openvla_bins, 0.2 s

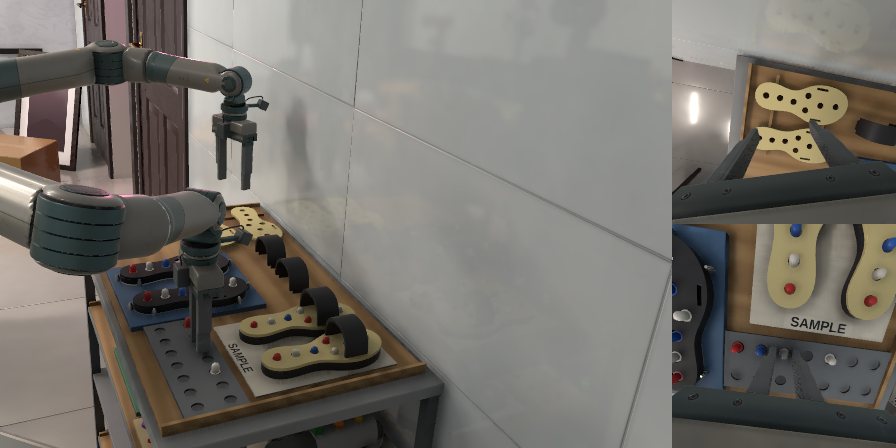R -251 215 1269, -8 92 38, 44 37 -82, 28. L -270 -116 1808, -7 92 38, 71 31 -63, 90. Base. Camera 726, 7 -92 -38

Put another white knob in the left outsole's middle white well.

128 128 128 128 128 128 55 128 128 128 128 128 128 179 128 128 128
